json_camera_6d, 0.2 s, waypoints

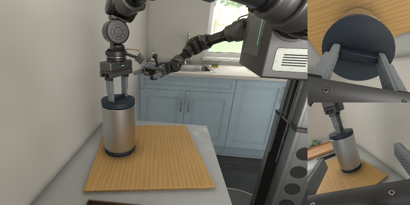R -45 -145 955, -49 29 -82, -87 -20 45, 110. L -125 -25 647, -2 94 34, -50 29 -82, 60. Camera 432, 3 -94 -34
{"right": {"position": [-0.045, -0.145, 0.955], "rotation": [0.036, -0.937, -0.348, -0.870, -0.201, 0.451], "gripper": 0.110}, "left": {"position": [-0.125, -0.025, 0.647], "rotation": [0.865, 0.192, -0.464, -0.502, 0.287, -0.816], "gripper": 0.060}}

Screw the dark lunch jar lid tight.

{"right": {"position": [-0.045, -0.145, 0.955], "rotation": [0.036, -0.937, -0.348, -0.870, -0.201, 0.451], "gripper": 0.110}, "left": {"position": [-0.125, -0.025, 0.647], "rotation": [0.863, 0.193, -0.467, -0.505, 0.287, -0.814], "gripper": 0.047}}
